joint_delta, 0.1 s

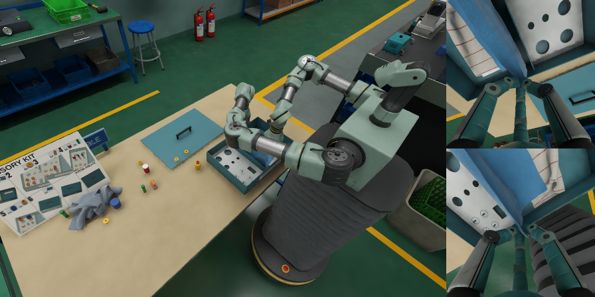R joints 96 0 -111 112 -115 81 64, 346 65 169, 0 0 -100, -91 -41 0, 0, tips 0 -8 148, 9 5 150, -5 1 147. L joints 78 16 -82 78 -139 112 118, 558 60 171, 0 0 -100, -7 100 0, 0, tips 0 4 148, 5 -6 147, -10 -5 148. Torso joints 456. Base. Camera 18 794 1062, 42 -48 -77, -70 -71 5

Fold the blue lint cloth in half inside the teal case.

R497496499497497499503507t500514492i478487486m516492489 L497502500502498497501504t500485491i487511490m518511489
